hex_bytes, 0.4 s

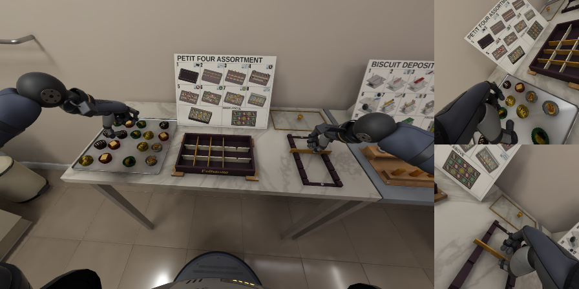R 369 442 384, 0 100 0, 7 0 100, 14, tips 15 32 124, 24 62 126, 6 61 125, -10 40 66, -21 39 59. L -312 363 394, 0 100 0, -48 0 -88, 29, tips 16 -16 107, 16 -77 108, 6 -44 74, -10 -40 66, -21 -39 60. Base. Head 2 48. Camera 485, 0 74 67, 100 0 0

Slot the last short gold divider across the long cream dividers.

80E80C8A1800800800DAB800800800800800800800800800800800800800800800800800800800800800B36800800800800800800800800800800800800800800800800800800800800
